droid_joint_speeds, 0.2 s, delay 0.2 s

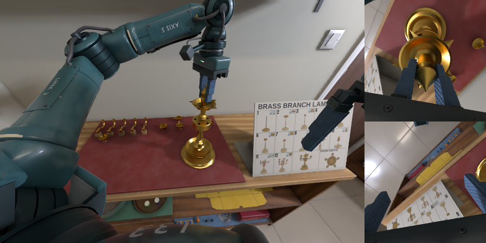R joints 139 43 -100 114 -48 97 -109, 319 -148 342, 0 0 -100, 0 100 0, 110. L joints 114 29 -87 85 -70 106 -162, 473 131 311, 0 0 -100, 64 77 0, 26. Torso joints 345. Base. Head 26 37. Camera 107 38 486, 72 35 -60, 44 -90 0

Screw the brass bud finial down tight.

[0.00, -0.01, 0.00, 0.00, 0.00, 0.00, 0.01, 0.00, 0.01, 0.02, 0.00, 0.05, -0.02, -0.03, 0.00, 0.62, 0.000, 0.000, 0.000, 0.00, 0.00, 0.00]
